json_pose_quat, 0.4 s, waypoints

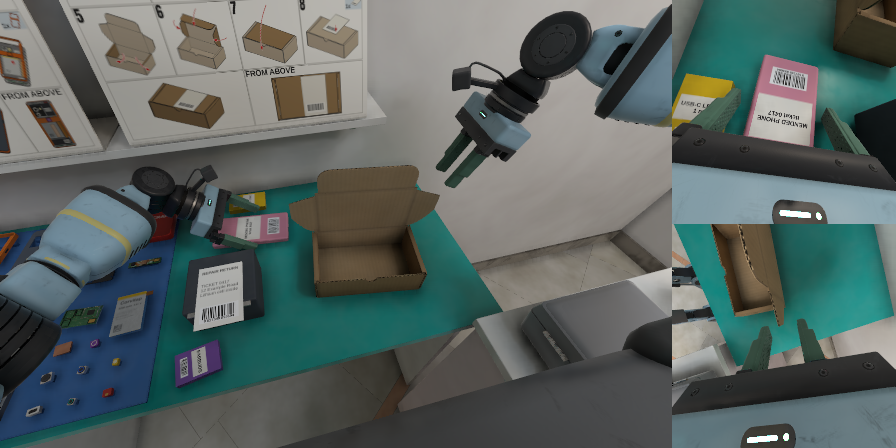R 529 -302 196, 5 38 -92, 99 -12 0, 35. L 644 80 20, -6 -77 -63, -100 8 -1, 108. Base. Head -13 49. Camera 192 -18 503, 64 -15 -75, -22 -97 0
{"right": {"position": [0.529, -0.302, 0.196], "rotation": [0.130, -0.734, -0.650, -0.149], "gripper": 0.035}, "left": {"position": [0.644, 0.080, 0.020], "rotation": [0.312, 0.610, -0.666, 0.295], "gripper": 0.108}, "base": [0.000, 0.000, 0.000], "head": [-0.226, 0.850]}

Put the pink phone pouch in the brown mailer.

{"left": {"position": [0.644, 0.080, 0.019], "rotation": [0.313, 0.613, -0.665, 0.290], "gripper": 0.102}}
